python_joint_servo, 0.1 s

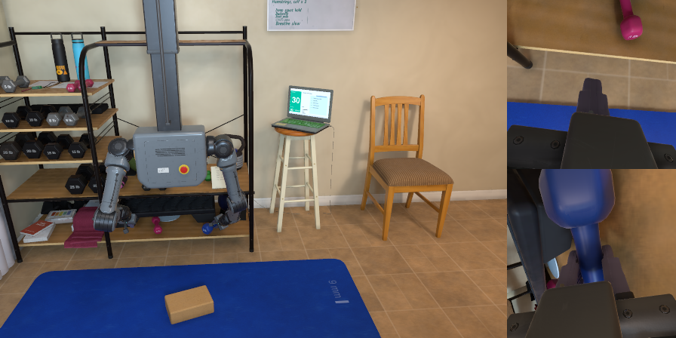R joints 0 13 -14 56 -17 5 83, 489 -200 159, 74 37 -56, -42 -40 -81, 28. L joints -42 10 9 115 -18 -32 13, 309 299 292, 64 -9 -77, -13 -99 0, 0. Torso joints 87. Base. Camera -1821 -162 1462, 92 -12 -37, -13 -99 0
right.servo_j([0.000, 0.227, -0.248, 0.975, -0.290, 0.084, 1.448])
right.gripper.move(0.028)
left.servo_j([-0.728, 0.179, 0.153, 2.011, -0.312, -0.552, 0.222])
left.gripper.move(0.000)
torso.move(0.087)
base.move(0.000, 0.000, 0.000)

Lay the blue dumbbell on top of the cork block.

right.servo_j([-0.121, 0.266, -0.211, 1.176, -0.297, 0.037, 1.472])
right.gripper.move(0.000)
left.servo_j([-0.724, 0.175, 0.146, 2.006, -0.306, -0.551, 0.215])
left.gripper.move(0.001)
torso.move(0.089)
